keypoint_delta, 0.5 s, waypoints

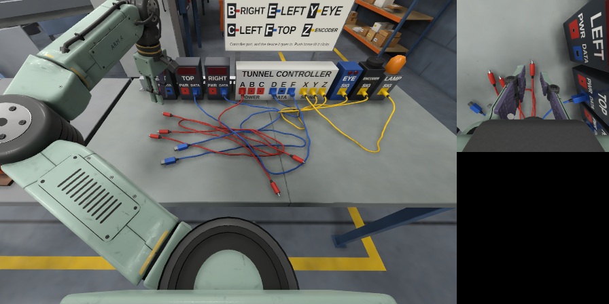R -242 337 523, -13 99 5, 35 0 94, 28. Base. Head 0 52. Camera 428, 0 78 62, 100 0 0

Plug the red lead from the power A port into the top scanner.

R513570496500500499499500499 B500500500
